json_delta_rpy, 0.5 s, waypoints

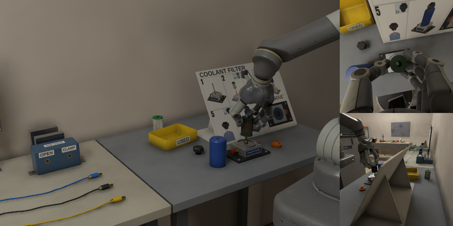R 508 -192 130, 41 -18 -90, -40 -92 0, 36, tips 0 -26 174, 30 24 176, 0 33 179, -30 23 176. Camera -318 885 607, 72 -62 -31, -66 -75 -3

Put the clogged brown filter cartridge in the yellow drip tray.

{"arm": {"position": {"x": 0.0, "y": 0.5, "z": 89.2}, "rotation": {"roll": 0.1, "pitch": 0.1, "yaw": 0.0}, "grip": 0.14, "thumb": {"thumb_x": 0.0, "thumb_y": 6.6, "thumb_z": -0.7}, "index": {"index_x": 0.0, "index_y": -3.1, "index_z": 1.1}, "middle": {"middle_x": 0.0, "middle_y": -11.7, "middle_z": -1.8}, "ring": {"ring_x": 0.0, "ring_y": -2.3, "ring_z": 1.0}}}
